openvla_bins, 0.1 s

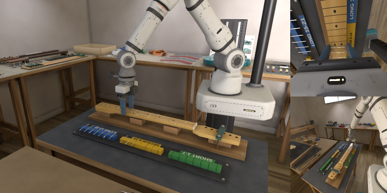R -78 57 961, -1 94 35, 47 -30 83, 54. Base. Camera 456, 0 -94 -35

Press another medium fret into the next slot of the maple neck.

128 129 129 128 128 128 102 128 128 128
